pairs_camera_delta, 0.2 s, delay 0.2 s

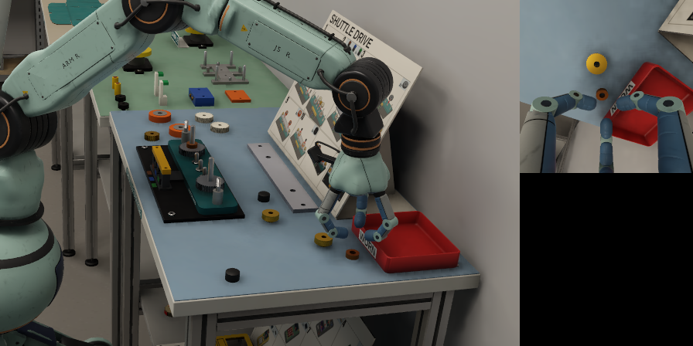R 157 98 1290, 2 90 44, 96 -14 24, 32, tips 0 -24 133, 21 12 133, -21 12 133. Base. Camera 639, 8 -91 -40

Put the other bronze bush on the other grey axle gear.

position x=-1 y=+7 z=+4 rotation rx=-0.5 ry=+0.5 rz=-0.5 grip=+1 thumb thumb_x=+0 thumb_y=+0 thumb_z=+0 index index_x=+0 index_y=+0 index_z=+0 middle middle_x=+0 middle_y=+1 middle_z=+0 | base forward=+0 left=+0 turn_left=+0.0
